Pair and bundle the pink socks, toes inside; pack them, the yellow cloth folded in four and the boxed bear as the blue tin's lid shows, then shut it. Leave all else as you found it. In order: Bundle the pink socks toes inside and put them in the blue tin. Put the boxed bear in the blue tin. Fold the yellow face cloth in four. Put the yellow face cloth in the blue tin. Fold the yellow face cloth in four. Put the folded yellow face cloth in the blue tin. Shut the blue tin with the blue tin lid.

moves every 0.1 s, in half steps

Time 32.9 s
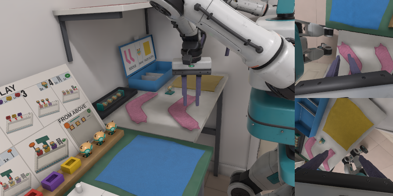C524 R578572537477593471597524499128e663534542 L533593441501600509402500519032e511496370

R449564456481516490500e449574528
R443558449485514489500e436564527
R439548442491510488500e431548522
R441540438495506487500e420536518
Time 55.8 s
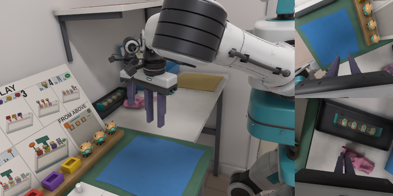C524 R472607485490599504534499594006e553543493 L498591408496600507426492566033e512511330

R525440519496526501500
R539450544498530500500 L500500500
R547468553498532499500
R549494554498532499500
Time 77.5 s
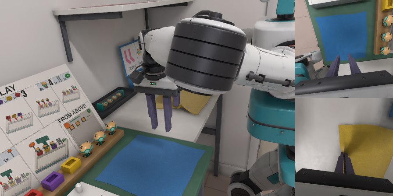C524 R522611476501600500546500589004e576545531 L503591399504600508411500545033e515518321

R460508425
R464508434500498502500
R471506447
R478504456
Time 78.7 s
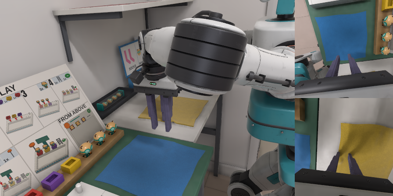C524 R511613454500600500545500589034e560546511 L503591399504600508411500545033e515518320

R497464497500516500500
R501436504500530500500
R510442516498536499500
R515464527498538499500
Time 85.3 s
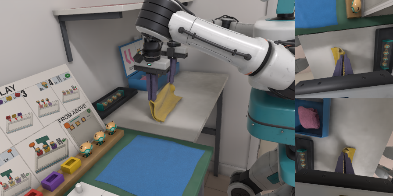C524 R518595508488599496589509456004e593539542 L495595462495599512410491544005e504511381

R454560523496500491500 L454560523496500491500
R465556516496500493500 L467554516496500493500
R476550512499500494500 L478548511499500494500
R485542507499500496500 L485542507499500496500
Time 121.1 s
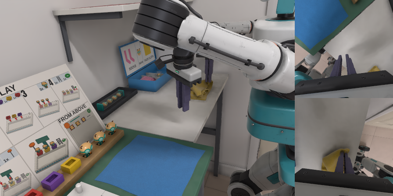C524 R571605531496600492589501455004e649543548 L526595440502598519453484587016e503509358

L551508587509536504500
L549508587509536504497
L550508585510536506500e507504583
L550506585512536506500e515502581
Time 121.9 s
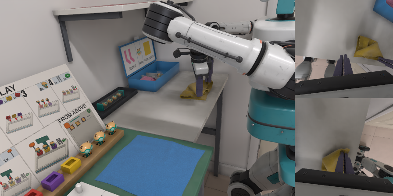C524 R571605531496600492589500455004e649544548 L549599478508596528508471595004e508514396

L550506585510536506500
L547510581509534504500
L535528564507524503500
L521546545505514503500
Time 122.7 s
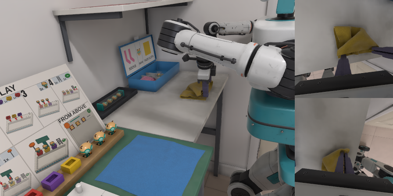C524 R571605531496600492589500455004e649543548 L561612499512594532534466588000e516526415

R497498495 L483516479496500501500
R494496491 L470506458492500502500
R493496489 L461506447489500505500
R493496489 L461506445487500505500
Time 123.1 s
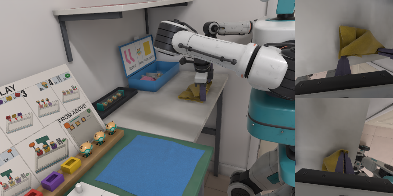C524 R570605529496600492589501455004e647544548 L555613492510595528534470589000e513526411

R494496491 L466506450489500505500
R494496491 L469506456490500502500
R496496491 L473504461490498502500
R496496491 L476500469491500504510
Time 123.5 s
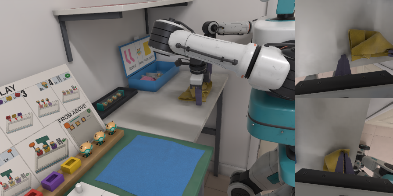C524 R569604527496600492589501455004e645544548 L549614483508597522534477591000e509524405

R496498493 L488480482491500504508
L497464495489500505520
L502464500483500506500
R500500500 L502472500477500507520
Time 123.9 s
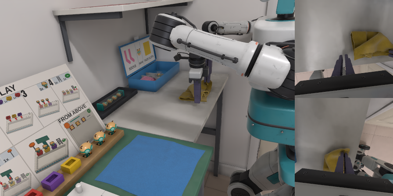C524 R569603526496600492589500455004e644544549 L547608480505599513535486592010e512521407

L502478501479500507500
L504482501483500508500
L502490500489500505500
hold
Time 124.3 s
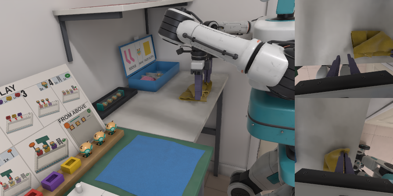C524 R569603526496600492589500455004e644544549 L548604481500600500536500593030e518519414

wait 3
L500500500
hold
hold
R498500499 L498500499
R495500497e490494502 L497500497500498500500 B500500497
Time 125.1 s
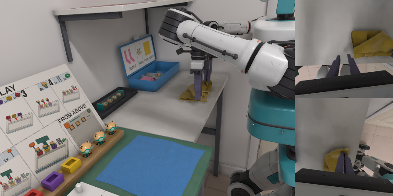C524 R569603526496600492589500455004e644544549 L548604480500600500536500593030e518519414

R493500497500498500500 L495500497 B500500492
R491500498 L495500495500498500500 B500500488
R489502496500496500500 L494502493500498500500 B500500485
R484500493500494500500 L490500492500496500500 B500500482
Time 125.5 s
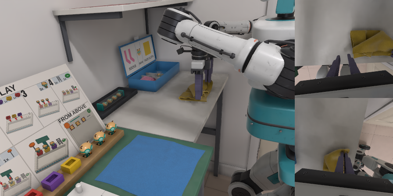C524 R570604527495600492589500454004e646543548 L549604481500600500537500593030e517519416

R480500492500494500500 L487500489500494500500 B500500480
R475500491500494500500 L487500487500494500500 B500500479
R473500490500494500500 L484500485500492500500 B500500480
R471500490500492500500 L482500484500492500500e490488482 B500500480
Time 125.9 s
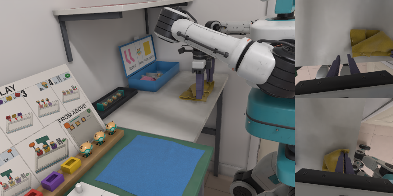C524 R572604528496600492588500452004e649544547 L550604483500600500538500592030e515518419

R471500490500492500500 L481500482500492500500 B500500482
R471500490500494500500 L484500483500494500500 B500500484
R473500490500494500500 L484500485500494500500 B500500487
R477500491500494500500 L487500487500494500500 B500500490
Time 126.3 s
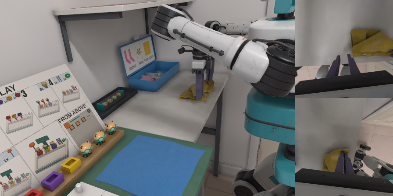C524 R572604528496600492588500453004e648545547 L550604482500600500538500592030e512516420

R482500492500494500500 L488500491500494500500 B500500495
R484498493 L490500492
R487500495500496500500 L492500492500498500500
R491500498 L495500495500498500500
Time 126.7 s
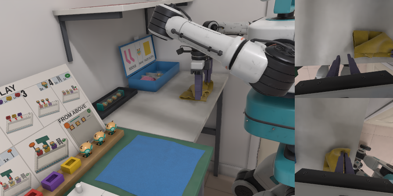C524 R569603526496600492589500455004e645545547 L548604481500600500536500593030e511516419

R496500499 L498500499
hold
hold
R500500502489500505500 L524500525500498498500
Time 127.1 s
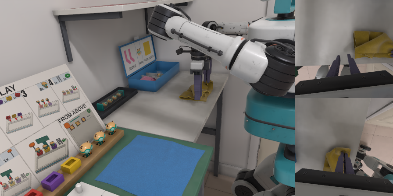C524 R568603526496600492589500455004e644545547 L548604480500600500536500593030e510516418

R503500503478500511500 L549498550499494496497
R505502505475500514500 L551498554497494497500
R503500503475500514500 L543498543500496498500
R501498504474500512500 L530500532501496498500
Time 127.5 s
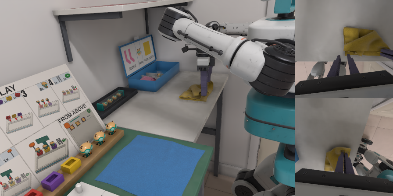C524 R569604527487596475589500455004e652546546 L558604491502600499532501595027e519519429

R501498506476500512500 L522502524
R501500504485500507500 L512508516
R500500500495500503500 L506512507500500500500
L500510502
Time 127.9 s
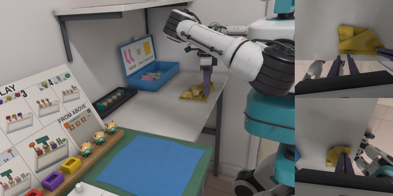C524 R569603528482591463589500455004e656547545 L561605494503600499531500595027e522521432

hold
hold
hold
L500516502500506500500
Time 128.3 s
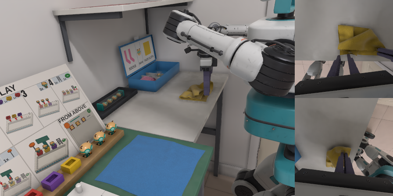C524 R569603528482591463589500455004e656547545 L561606494503600499531500595027e522521432

L499532502500510500500
L499534502500510500500
L500526500500506500500
L500520500
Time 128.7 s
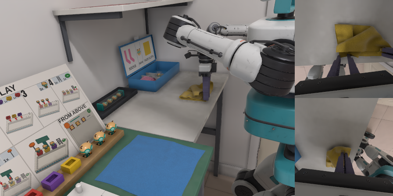C524 R569603528482591464589500455004e656547545 L561613495503600498537500593027e522525433

L500518500
L500512502
L500510502500500500490
L500510502498500500490
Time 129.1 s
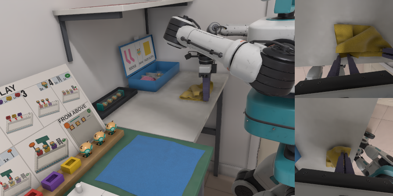C524 R569603528482591464589500455004e656547545 L561613495503600499537499593027e522525433

L503510503498500500490
L503510503
L503510503
L500510500498500499491
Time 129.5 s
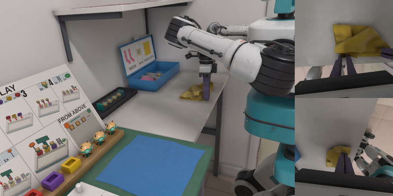C524 R569603528482591464589500455004e656547545 L561613496503600500537499593009e523526434

L500510500498500499492
L500510498496500501495
hold
hold
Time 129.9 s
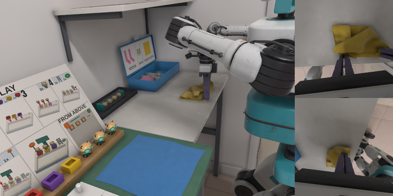C524 R569603528482591464589500455004e656547545 L561613497503600499537500593004e523526434

hold
L499512496498500499500
hold
hold
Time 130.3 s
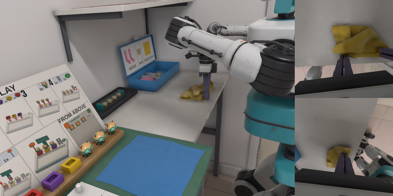C524 R569603528482591464589500455004e656547545 L561613497503600499537499593004e523526434

R495486505 L489478486
R489470507 L476444475498500500500e479458472
R482460502507500503500 L460430470503502505500
R477460497513500505500 L450434470506504509500
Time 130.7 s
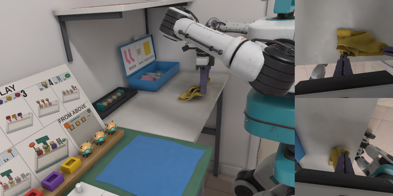C524 R566597528480592467589503455004e654546545 L555602492500600501538499592003e519519429

R470460493518500508500 L442440470509506512500
R464460488520502508500 L437446467509506514500
R462460488520502508500 L435448468510506516500
R463460490521502510500 L435448468510506516500
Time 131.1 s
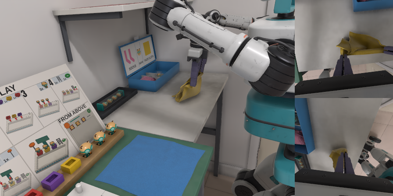C524 R558588525474595480588515456004e649544546 L541590485490599511543495590004e512509416

R463460492521502510500 L435446468510504516500
R461458492523502509500 L433446466508504519500
R453452492522502515500 L429446467509502522500e494458440
R447446494519502522500 L425444470511498528500
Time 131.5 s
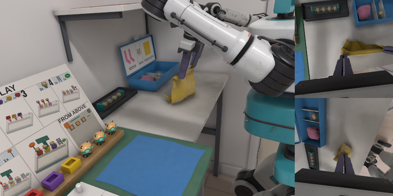C524 R548578521463593493586530458004e641540547 L528577480478595522548491587004e508501402

R443442495518502527500 L423442470510496533500
R439442495519504528500e477480499 L423442468510496533500
R437442496519504528500e477478499 L423442468510496533500
R437440496519502528500 L421440469510494533500
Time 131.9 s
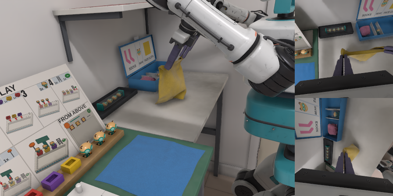C524 R534564518444583502576553463004e635537547 L513564475457585532550492586005e508494389

R438442500519504528500 L421442469512494532500
R436444500517504529500 L419444469512494532500
R432454499516504527500 L416454472511494530500
R429466502516506523500 L415466477508494527500
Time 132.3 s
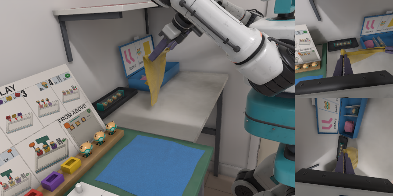C524 R518553514427568510563571469004e627535546 L497553471441570541551494586005e508491377

R435480505512506518500 L421478479507494521500e496502466
R446490506511504514500 L432486483506494517500
R455494510511504512500 L441490485504494516500
R464496512509506510500 L450494487503494512500
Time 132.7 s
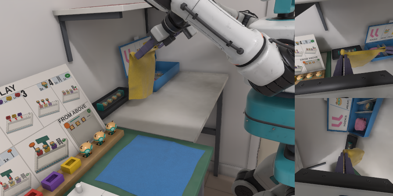C524 R506550513420559513554580474004e618535545 L484550469433560544552495585004e506493371

R480498513 L467498489
L483500490
L491500490499494502500
L492500492
